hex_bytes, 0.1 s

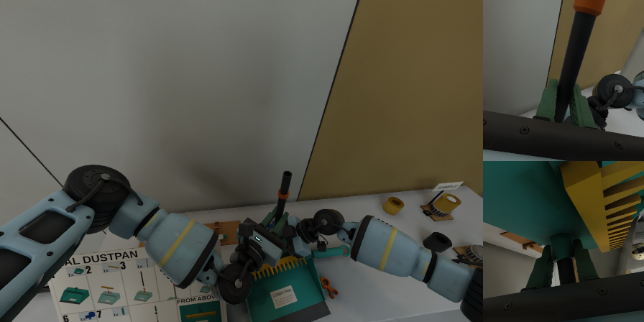R 98 633 293, -71 70 -2, 3 0 -100, 28. L 104 454 299, 62 2 79, 79 0 -62, 18. Base. Head 0 41. Camera 739, 0 66 75, 100 0 0

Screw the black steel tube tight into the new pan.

800800800800800800FFF8008037FC7F47FF801E48800800800800800
